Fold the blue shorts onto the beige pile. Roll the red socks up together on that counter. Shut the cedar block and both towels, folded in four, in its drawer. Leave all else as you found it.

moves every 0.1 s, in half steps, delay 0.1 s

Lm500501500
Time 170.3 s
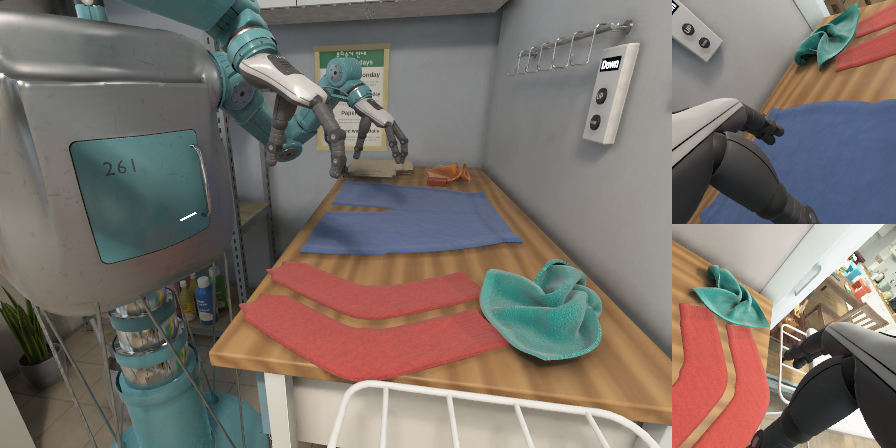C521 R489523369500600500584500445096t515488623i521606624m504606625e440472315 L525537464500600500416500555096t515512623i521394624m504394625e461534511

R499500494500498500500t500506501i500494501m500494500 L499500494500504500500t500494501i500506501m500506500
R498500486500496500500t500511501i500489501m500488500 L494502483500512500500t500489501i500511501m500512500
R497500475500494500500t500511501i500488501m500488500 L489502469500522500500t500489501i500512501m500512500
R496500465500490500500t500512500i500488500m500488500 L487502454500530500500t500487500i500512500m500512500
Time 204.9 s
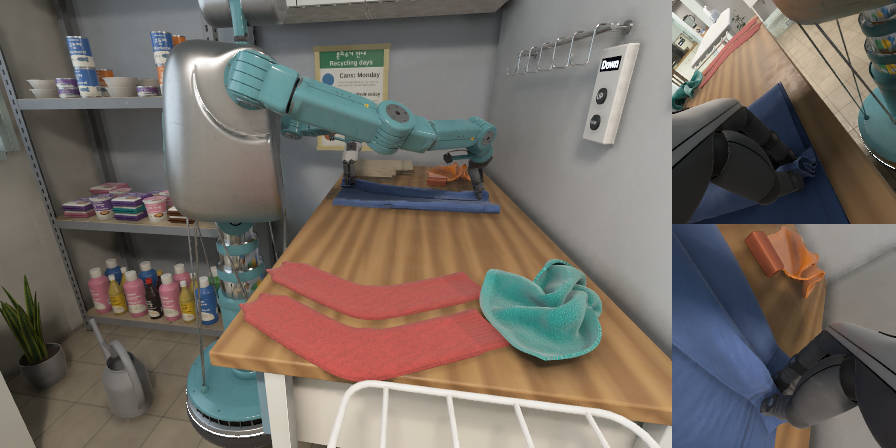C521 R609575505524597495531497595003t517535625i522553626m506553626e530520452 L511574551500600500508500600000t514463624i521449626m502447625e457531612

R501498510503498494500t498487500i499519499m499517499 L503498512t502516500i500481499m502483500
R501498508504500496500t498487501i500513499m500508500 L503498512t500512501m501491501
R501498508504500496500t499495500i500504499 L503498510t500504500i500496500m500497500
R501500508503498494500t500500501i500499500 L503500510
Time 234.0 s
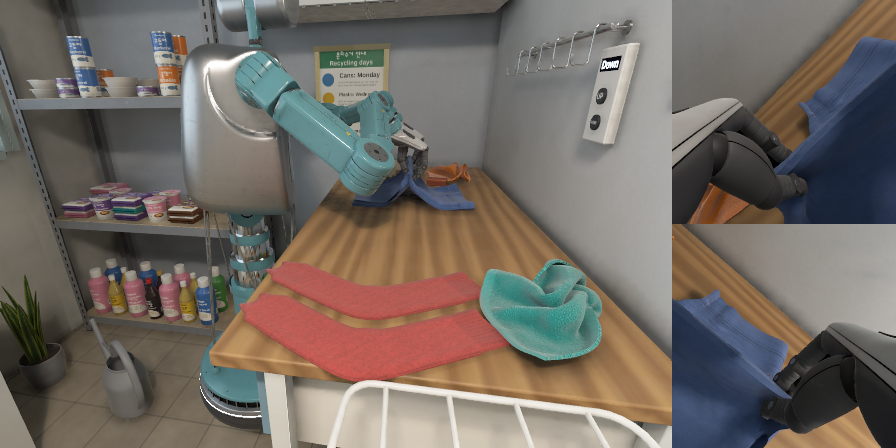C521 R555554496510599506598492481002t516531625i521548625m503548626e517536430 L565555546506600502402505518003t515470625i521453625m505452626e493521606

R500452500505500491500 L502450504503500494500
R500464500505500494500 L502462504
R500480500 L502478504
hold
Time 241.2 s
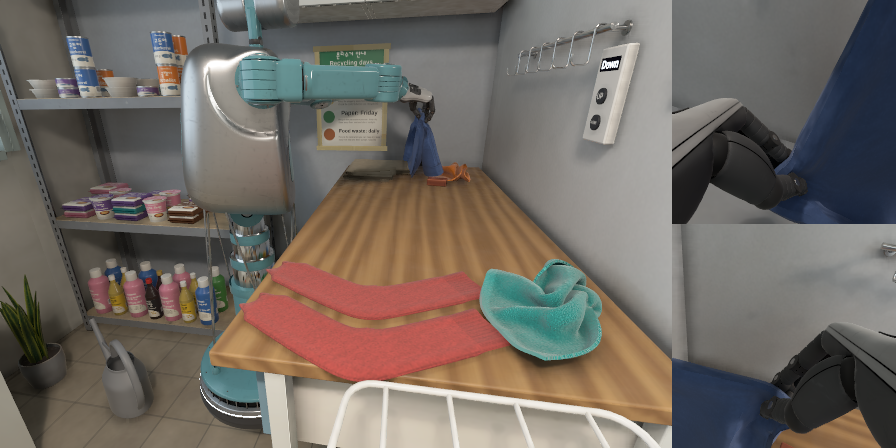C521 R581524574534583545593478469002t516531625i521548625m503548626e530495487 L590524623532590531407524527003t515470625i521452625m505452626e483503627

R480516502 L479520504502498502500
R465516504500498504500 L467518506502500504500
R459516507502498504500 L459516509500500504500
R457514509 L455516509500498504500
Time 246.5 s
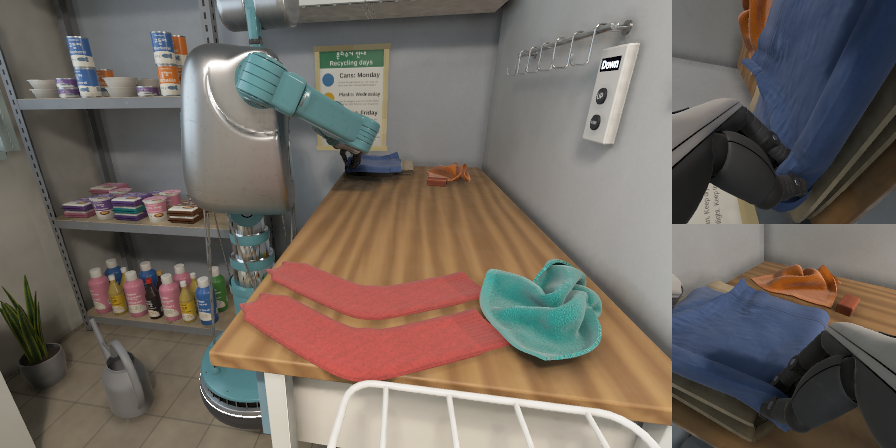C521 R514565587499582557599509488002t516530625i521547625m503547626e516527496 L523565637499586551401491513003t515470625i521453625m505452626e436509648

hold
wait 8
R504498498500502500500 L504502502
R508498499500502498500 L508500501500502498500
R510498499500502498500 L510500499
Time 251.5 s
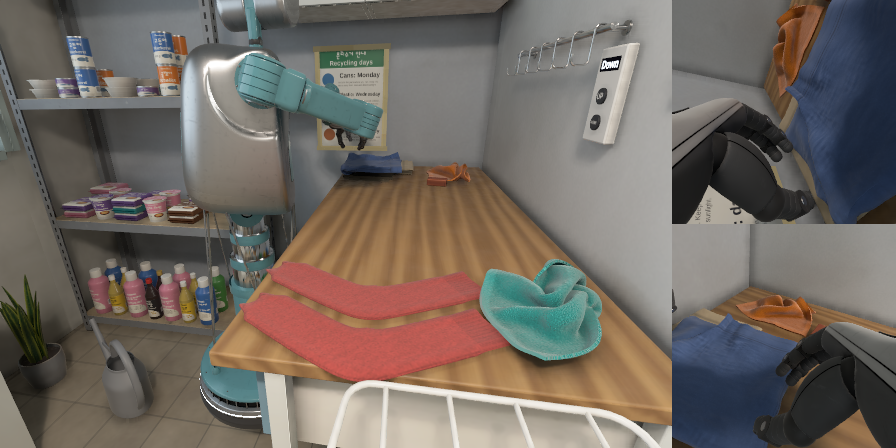C521 R515546580510586550599498484047t515515624i521578625m504578625e521515497 L524545630509589545402500519047t515484624i522422626m504422625e433503649

R514482451487490494500e534454468 L510478469492500501500
R514484447486490496500e530464463 L512480467492500501500
R516486443488492497500e529462457 L514482467494500501500
R519486440489492495500e530454451 L514484465494500501500
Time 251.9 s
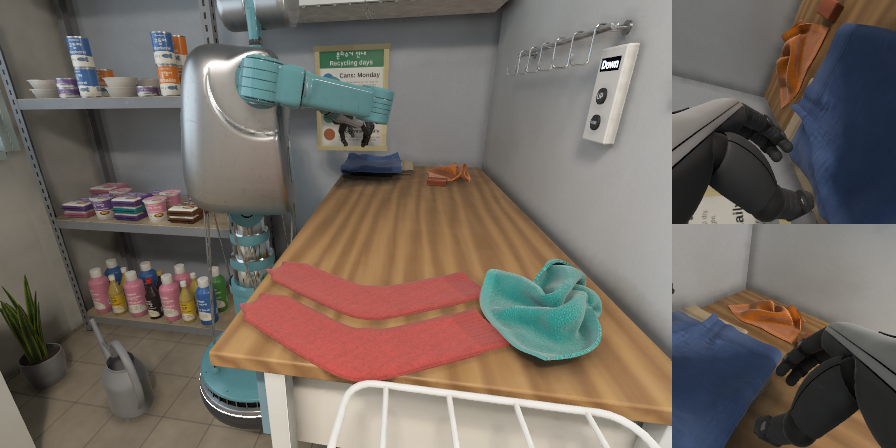C521 R518542568510590543599493491047t515515624i521578625m504578625e528507489 L526541622508591540402500519047t515484624i522422626m504422625e439504649

R520488434489492495500e528462445 L514484465492500501500
R520490430488492497500e525468438 L514486463492500503500
R524490426488490497500e524456430 L516488464494500503500
R527492421489490495500e521456424 L518490462494500501500e540502488
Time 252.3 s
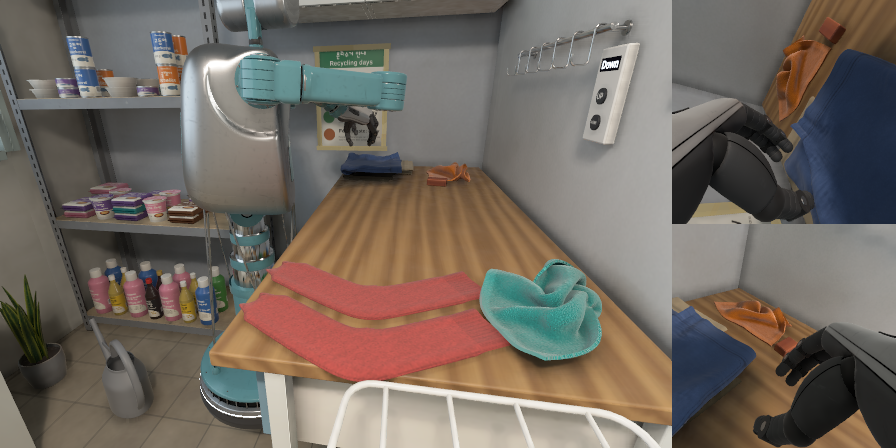C521 R522540553511592537599489498047t515515624i521578625m504578625e533498476 L529538615507594535402500519047t515484624i522422626m504422625e447506647

R528494415487492494500e516470415 L519492460494500501500
R528494411486492496500e508478408 L521492458492500501500
R531496407488492497500e504482396 L523492458492500501500
R533496401489492495500e495482383 L523494458494500501500
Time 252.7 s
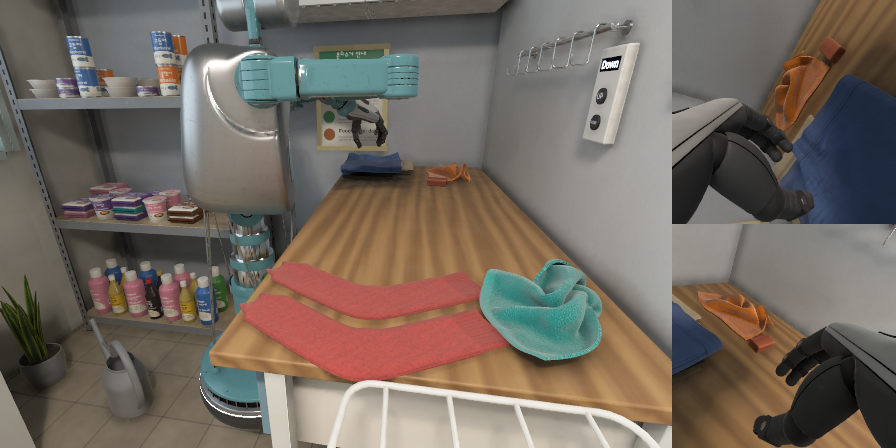C521 R529539534512595529599486506047t515515624i521578625m504578625e536492456 L534537606506595529402500519047t515484624i522422626m504422625e455507644

R534496399489492495500e483486379 L523496458494500501500
R528498417490492497500e478488395 L520498464494500499500
R523500440492494499500 L513500473496500500500
R516500470 L508500487
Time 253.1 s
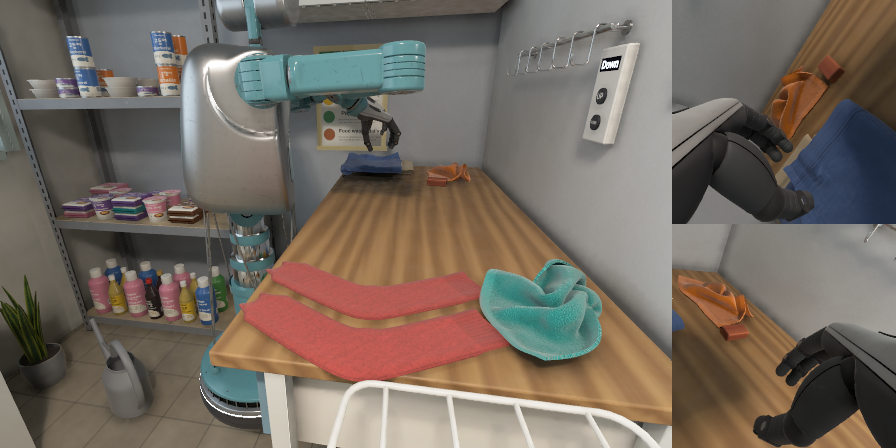C521 R535539516513596523598484512047t515515624i521578625m504578625e532490434 L538536598505596526402500519047t515484624i522422626m504422625e463508641

hold
R500500500
hold
hold
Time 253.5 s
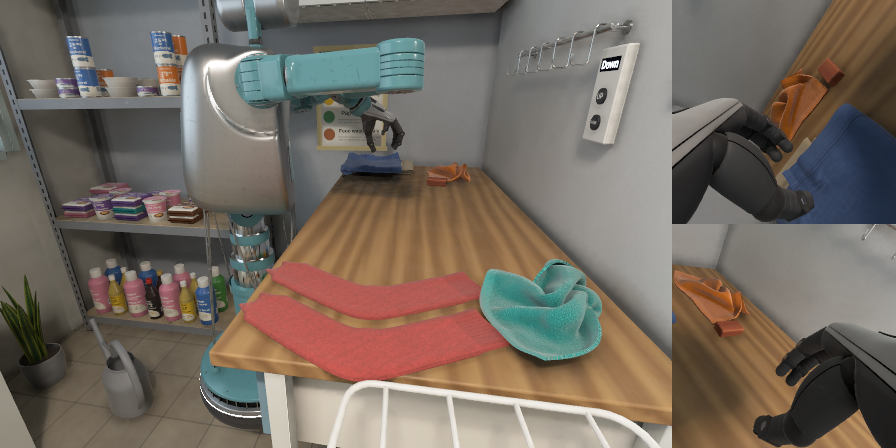C521 R536539514513596523598484513047t515515624i521578625m504578625e531490432 L538536597505597526402501519047t515484624i522422626m504422625e463508641

hold
B498497500
B491489500
B482478500
B474467500
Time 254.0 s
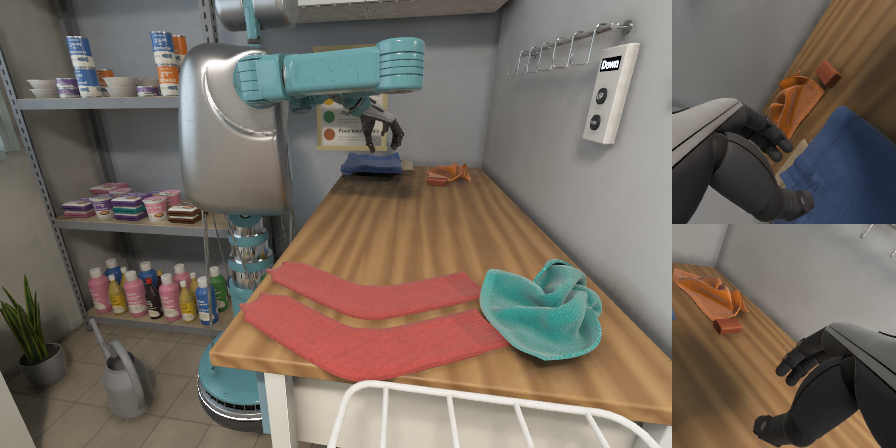C521 R533539509513597522598484513047t515515624i521578625m504578625e529490426 L536536592505597525402500519047t515484624i522422626m504422625e461508635

B468460501
B465456501
B465456500
B467459500
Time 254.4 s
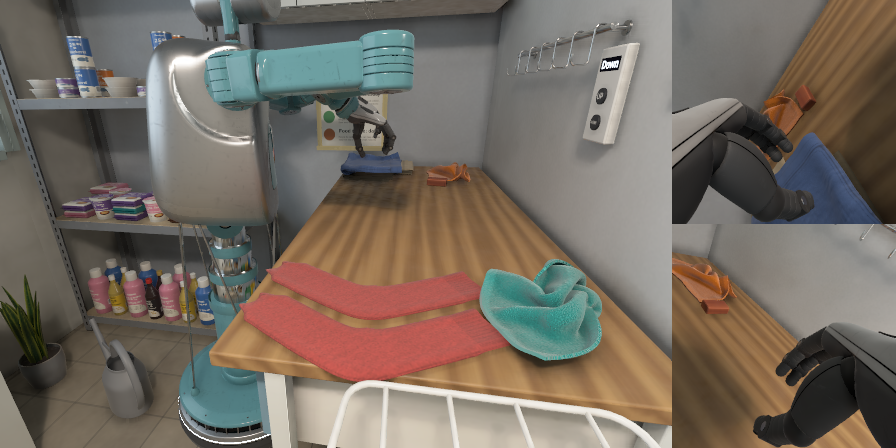C521 R523538487513596523598484513047t515515624i521578625m504578625e519490404 L526536570505597526402501518047t515484624i522422626m504422625e451508613

B472465500
B479474500
B487485500
B496494499
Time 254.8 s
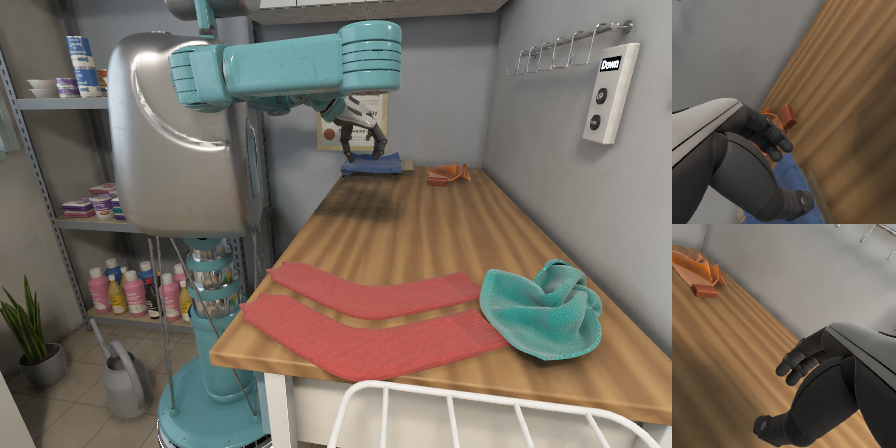C521 R516538472513596523598484513047t515515624i521578625m504578625e512490390 L519536555505596526402501518047t515484624i522422626m504422625e444508598

B500498493
B501495484
B499490473
B498485462
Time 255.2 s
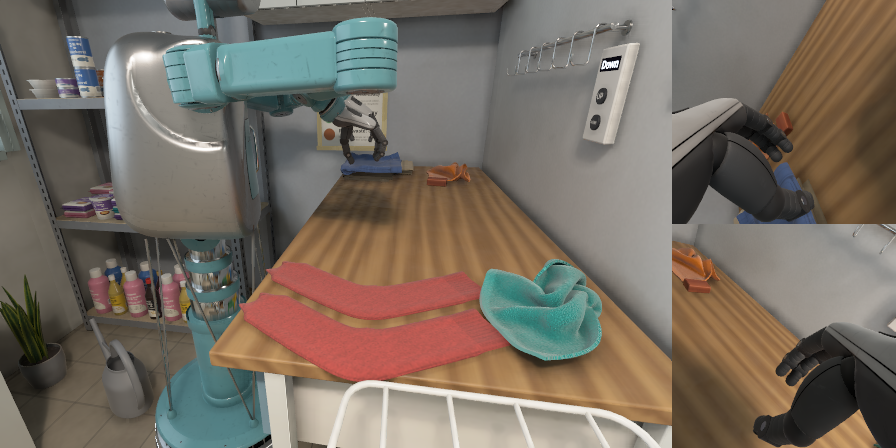C521 R517539465514597522598484508047t515515624i521578625m504578625e509490383 L524536548507597525403501523047t515484624i522422626m504422625e451508594

B497481453
B496478446
B496476439
B495474432
